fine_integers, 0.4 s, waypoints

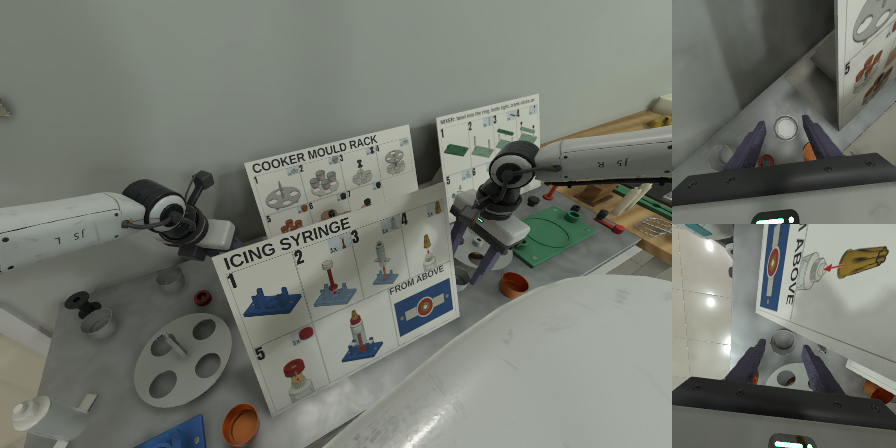R 284 -494 873, 0 0 -100, 99 -14 0, 68. L 603 -80 882, 31 -29 -91, -68 -73 0, 68. Base. Camera 138 -47 1361, 59 -41 -69, -57 -82 0
28423,-49417,87338,23683,20625,-5,6755,60258,-7974,88177,27215,-10644,5978,6751,0,0,0

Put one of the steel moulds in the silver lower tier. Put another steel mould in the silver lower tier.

28272,-49364,83192,23684,20626,-2,6755,60249,-8056,83365,27199,-10702,6031,6751,-2,-3,-1
